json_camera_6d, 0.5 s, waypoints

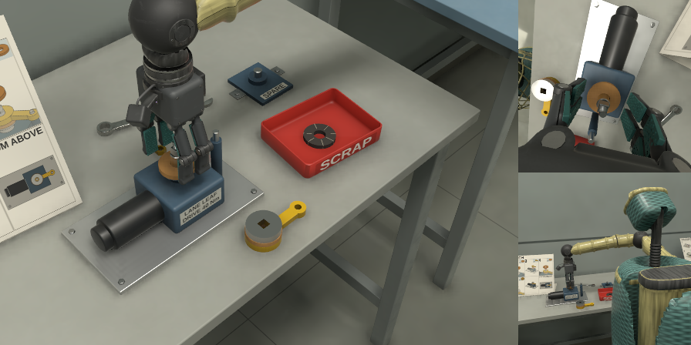R -121 -27 1013, -3 70 71, -69 -53 49, 70. Camera 818, 2 -70 -71
{"arm": {"position": [-0.121, -0.027, 1.013], "rotation": [-0.722, 0.478, -0.500, -0.692, -0.526, 0.495], "gripper": 0.070}}

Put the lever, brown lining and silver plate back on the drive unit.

{"arm": {"position": [-0.081, -0.054, 0.959], "rotation": [-0.722, 0.478, -0.500, -0.692, -0.527, 0.494], "gripper": 0.070}}
